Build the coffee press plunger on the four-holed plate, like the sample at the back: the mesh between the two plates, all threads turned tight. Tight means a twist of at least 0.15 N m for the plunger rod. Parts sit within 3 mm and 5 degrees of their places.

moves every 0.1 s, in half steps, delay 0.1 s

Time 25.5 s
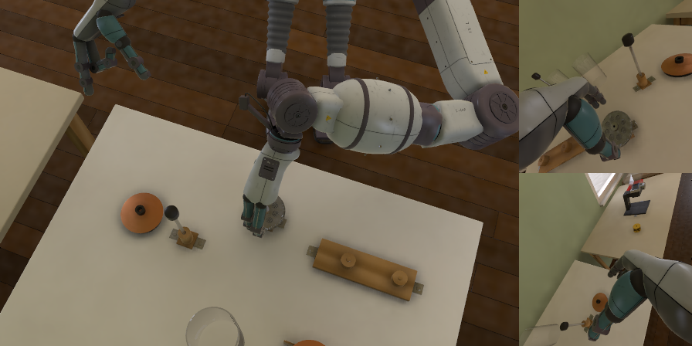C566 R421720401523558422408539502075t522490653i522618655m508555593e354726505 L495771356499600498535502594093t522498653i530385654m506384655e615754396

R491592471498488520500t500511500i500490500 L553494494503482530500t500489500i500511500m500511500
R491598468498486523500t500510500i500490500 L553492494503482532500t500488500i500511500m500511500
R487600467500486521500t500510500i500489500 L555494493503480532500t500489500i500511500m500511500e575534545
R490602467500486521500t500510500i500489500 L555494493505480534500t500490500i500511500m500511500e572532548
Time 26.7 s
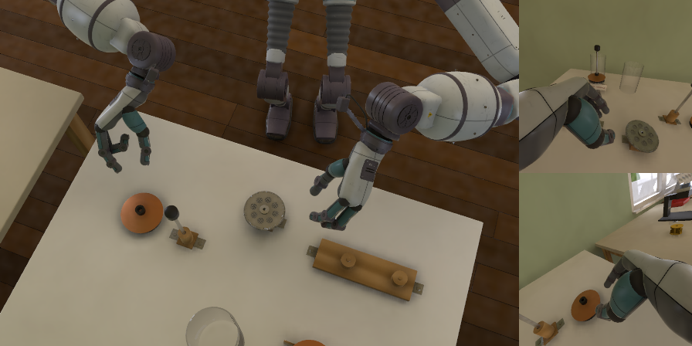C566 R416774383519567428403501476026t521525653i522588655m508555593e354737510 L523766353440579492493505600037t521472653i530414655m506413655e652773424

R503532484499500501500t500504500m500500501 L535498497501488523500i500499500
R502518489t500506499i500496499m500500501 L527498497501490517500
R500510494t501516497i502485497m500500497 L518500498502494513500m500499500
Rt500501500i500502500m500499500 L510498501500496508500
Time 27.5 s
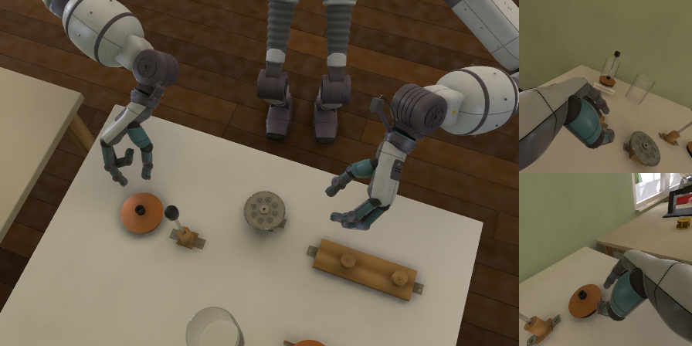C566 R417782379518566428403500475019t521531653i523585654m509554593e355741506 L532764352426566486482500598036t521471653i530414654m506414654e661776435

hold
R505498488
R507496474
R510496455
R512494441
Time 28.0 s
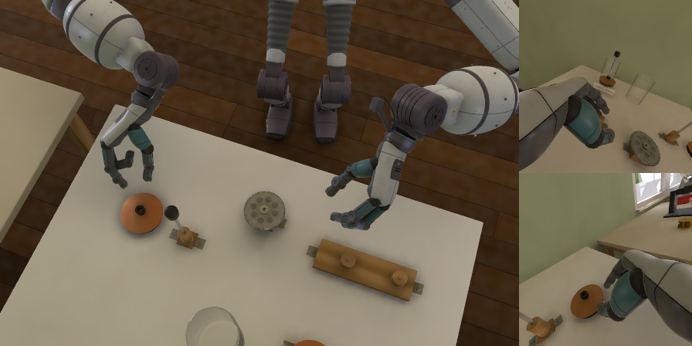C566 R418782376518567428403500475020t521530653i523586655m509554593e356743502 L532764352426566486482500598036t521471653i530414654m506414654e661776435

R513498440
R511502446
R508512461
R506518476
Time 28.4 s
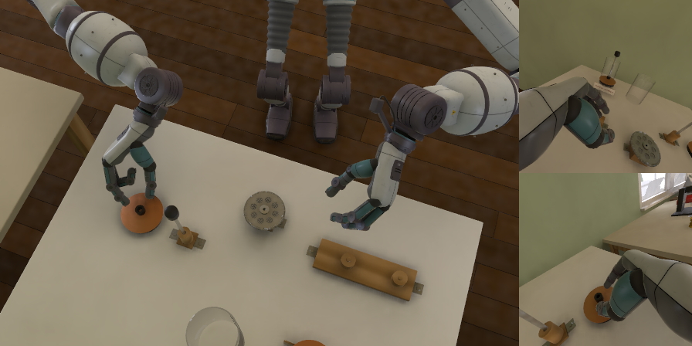C566 R420782364519567428403500475020t521530653i523586655m509554593e359749491 L532765352426566486482500598036t521471653i530414654m506414654e661776435

R503520487e505506486
R501516493
hold
R501502499
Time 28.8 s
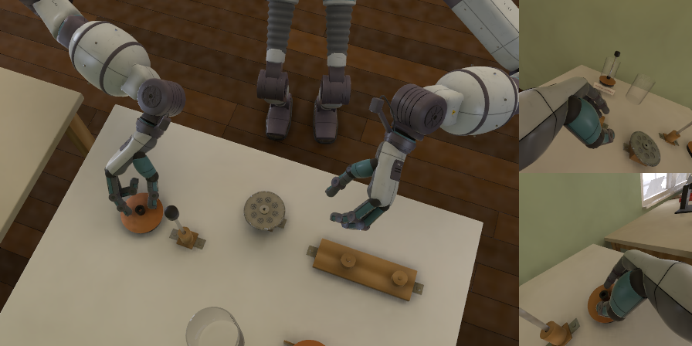C566 R420785361518567428403500475020t521530653i523586655m509554593e359750490 L532765352426566486482500598036t521471653i530414654m506414654e661776435

hold
Rt499504500i500497500
Rt499506500i500496500
hold
Rt500505500i501496500
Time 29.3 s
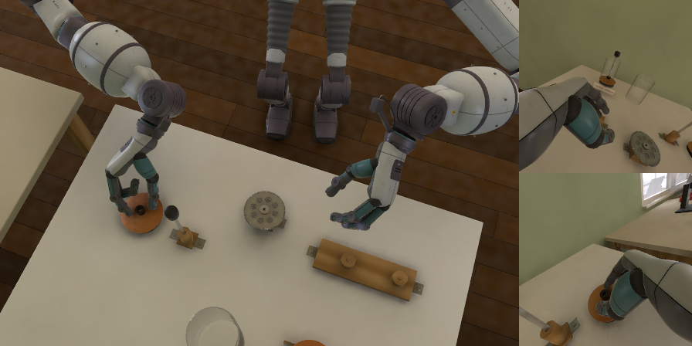C566 R421785361518566428403500475016t522533653i523583655m509554593e359750489 L532764352426566486482500598036t521471653i530414654m506414654e661776435

Rt499504500i500496500
Rt499504500i500496500
Rt499505500i500496500
R500502500t499505500i500501500
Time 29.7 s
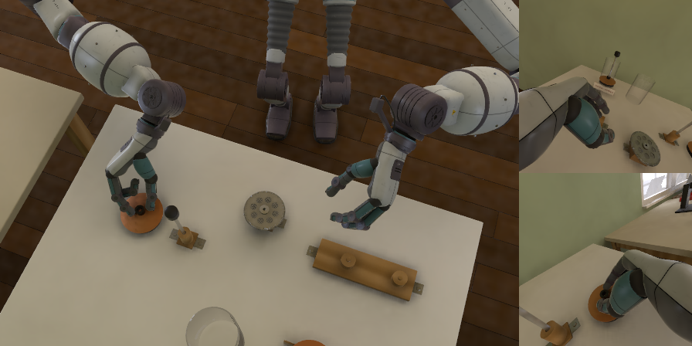C566 R421785361518566428403500475010t522536654i523580655m509554593e359750489 L532764352426566486482500598036t521471653i530414654m506414654e661776435

Rt499506500i500501500
Rt499506500
Rt499507499
Rt498504499i500497500
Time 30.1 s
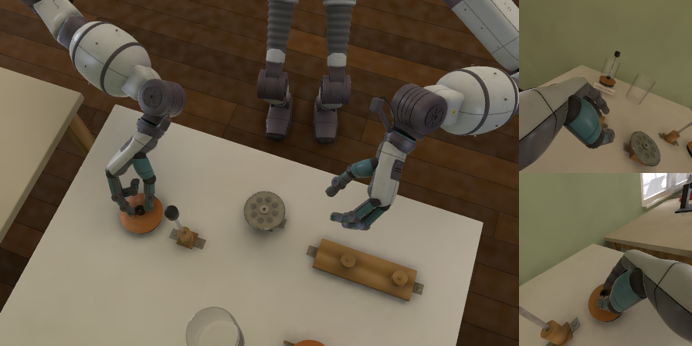C566 R421785361519566428403500475006t523541654i523581655m509555593e359750490 L532764352426566486482500598036t521471653i530414654m506414654e661776435

Rt499507497i501492498m500500498
Rt499511496i502488497m500499496
Rt499512496i502487496
Rm500500496
Rm500500496
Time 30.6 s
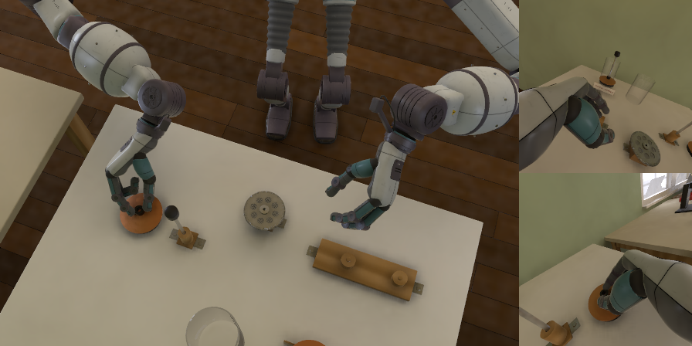C566 R421785361518566428403500475004t523542653i523579655m509554589e359750489 L532764352426566486482500598036t521471653i530414654m506414654e661776435

Rm500500496
Rm500500496
R500496500
R500486500m500500496
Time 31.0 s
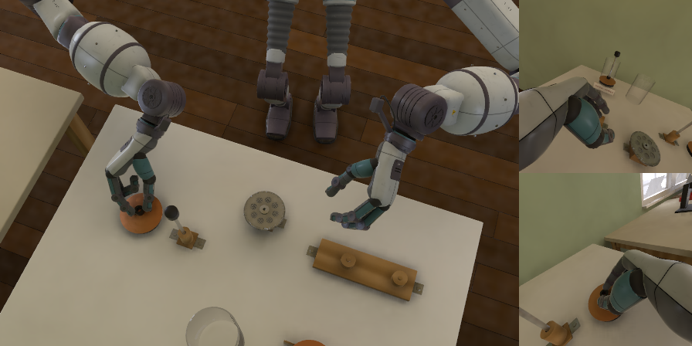C566 R421785361518566428403500475004t523542653i523579655m509554585e359750490 L532764352426566486482500598036t521471653i530414654m506414654e661776435

R500464500
R501438501t502508498i501492498m500500496
R516424509501492501500t503507498i501493498m500501497
R541426520501482501500t503508498i501492498
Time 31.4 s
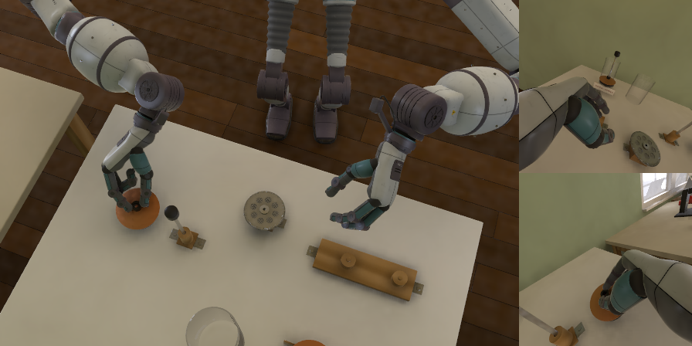C566 R421776362519566428403500475004t521543653i523579655m509554580e359748489 L532764352426566486482500598036t521471653i530414654m506414654e661776435

R561444530501472501500t502509498i501491498m500501499
R574468537503466500500t502510497i501489497
R579486535503464500500t502511497i502488497
R580492531503464500500e495488512
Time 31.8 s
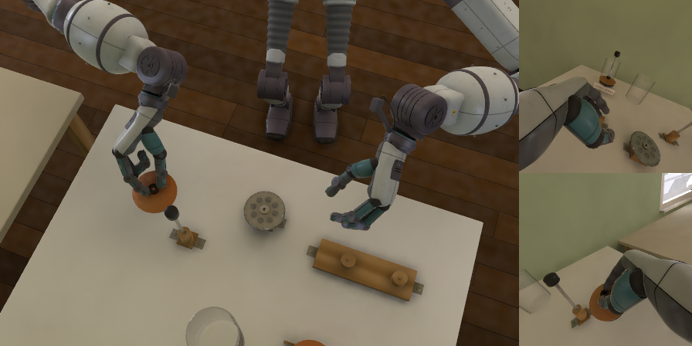C566 R434767368532568434410500457004t522543653i523579655m509555579e358744491 L532764352426566486482500598036t521471653i530414654m506414654e661776435

R581494521501462499500e497486503
R579492511501462499500e500492494
R576492496499462499500
R574490477499462499500
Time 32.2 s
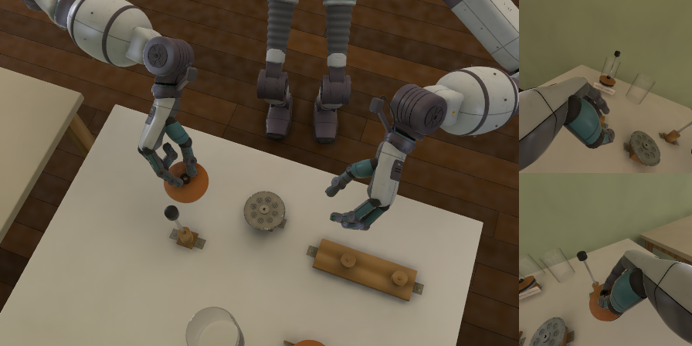C566 R453765372549569446426499433004t522543653i524579655m509555579e358743490 L532764352426566486482500598036t521471653i530414654m506414654e661776435

R569494462500464497500
R561494453498468496500 L500502500
R551498452498476496500
R543504461497484497500
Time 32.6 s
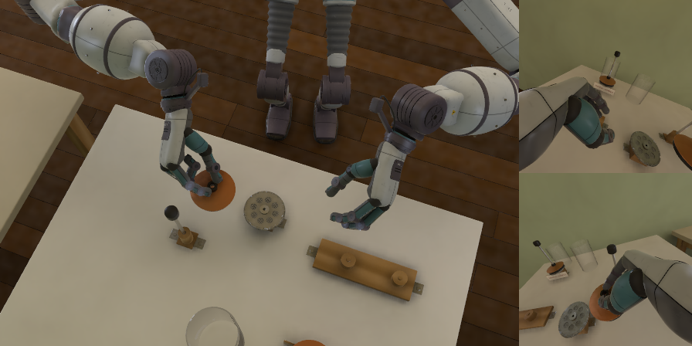C566 R467764364560568458442500418004t522543653i524579655m509555579e361746481 L532765352426566486482500598036t521471653i530414654m506414654e661776435

R534506471499492499500
R523508483499496499500t503511497
R511504491
hold
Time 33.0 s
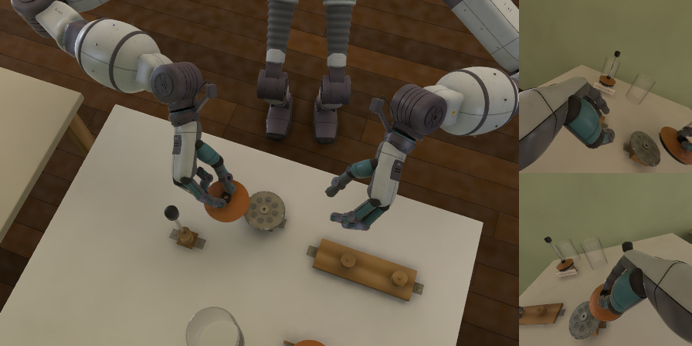C566 R472765360562567460446500416004t522543653i524579655m509555579e364749475 L532765352426566486482500598036t521471653i530414654m506414654e661776435

R501500499
hold
hold
hold
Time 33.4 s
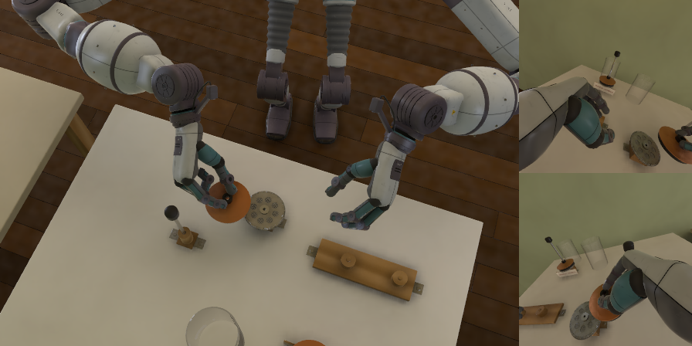C566 R472765359562567460446500416004t522543653i524579655m509555579e364749475 L532765352426566486482500598036t521471653i530414654m506414654e661776435

R513502501
R530502500e511502475
R554506497501500499500
R566506495
R570508493503500500500
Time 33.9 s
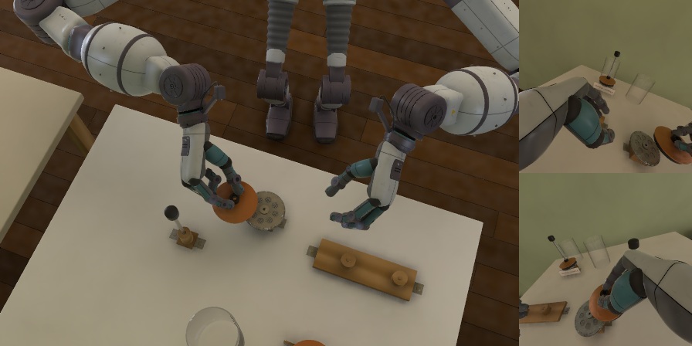C566 R477766359563567460446500416004t522543653i524579655m509555579e366750470 L532764352426566486482500598036t521471653i530414654m506414654e661776435

R563508495
R545514497
R525520499
R510520498
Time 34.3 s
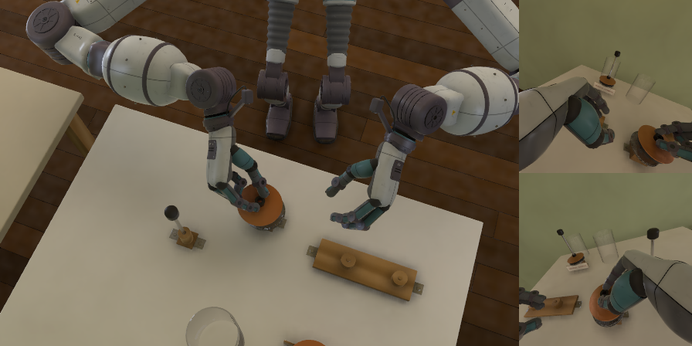C566 R490768358563567461446501416004t522543653i524579655m509555579e373755459 L532765352426566486482500598036t521471653i530414654m506414654e661776435

R503518500
R501512501t503511497
R500508500
hold
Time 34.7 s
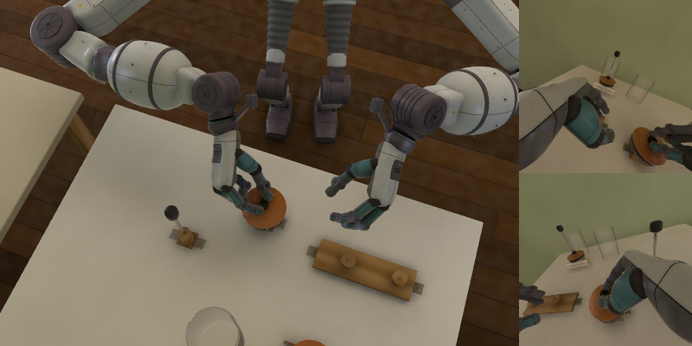C566 R491771358563567461446501416004t522543653i524579655m509555579e374757458 L532765352426566486482500598036t521471653i530414654m506414654e661776435

R500502500501500499500
hold
hold
R500500500t502509498i500492498
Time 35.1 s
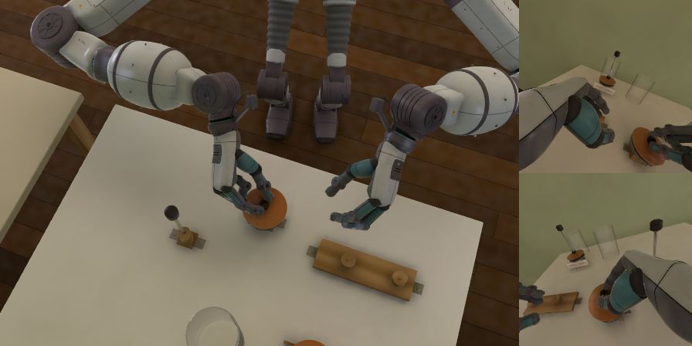C566 R491772358563567461446502416006t523542653i523580655m509555579e374757459 L532765352426566486482500598036t521471653i530414654m506414654e661776435

Rt501503499i500497499
R500498500t500499500i500501500
hold
Rt500499500i500501500
R499498501i500501500
R492492506t501497500i500503500
R484480509t500491500i499506500m500499504
R475460516t499490500i499507500m500499508e480468520
